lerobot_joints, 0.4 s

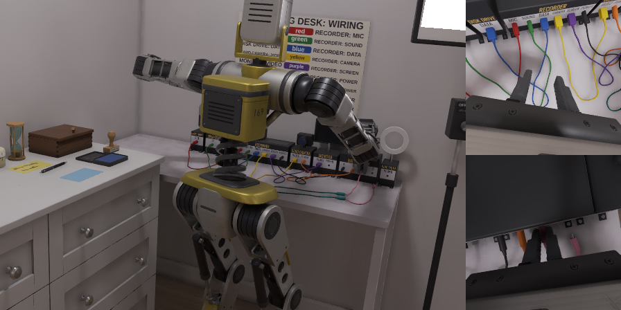R joints 51 9 -39 56 30 -72 11, 640 -122 793, 40 11 -91, 25 -97 0, 10. L joints 58 89 -76 132 59 -56 42, 384 320 882, 46 -8 -89, -17 -98 0, 40. Torso joints 390. Base. Camera -1226 -873 1346, 77 58 -26, 61 -79 8
{"right_j1.pos": 51.1, "right_j2.pos": 9.2, "right_j3.pos": -39.0, "right_j4.pos": 55.9, "right_j5.pos": 30.2, "right_j6.pos": -71.5, "right_j7.pos": 11.2, "right_grip.pos": 9, "left_j1.pos": 58.0, "left_j2.pos": 88.7, "left_j3.pos": -75.5, "left_j4.pos": 131.9, "left_j5.pos": 59.1, "left_j6.pos": -55.5, "left_j7.pos": 42.0, "left_grip.pos": 36, "t1.pos": 390.2, "forward.pos": 0.0, "left.pos": 0.0, "turn_left.pos": 0.0}

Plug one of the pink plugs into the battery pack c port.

{"right_j1.pos": 50.7, "right_j2.pos": 9.5, "right_j3.pos": -39.1, "right_j4.pos": 56.8, "right_j5.pos": 30.2, "right_j6.pos": -72.2, "right_j7.pos": 11.4, "right_grip.pos": 23, "left_j1.pos": 58.0, "left_j2.pos": 88.8, "left_j3.pos": -75.6, "left_j4.pos": 132.0, "left_j5.pos": 59.0, "left_j6.pos": -55.5, "left_j7.pos": 42.1, "left_grip.pos": 36, "t1.pos": 390.4, "forward.pos": 0.0, "left.pos": 0.0, "turn_left.pos": 0.0}
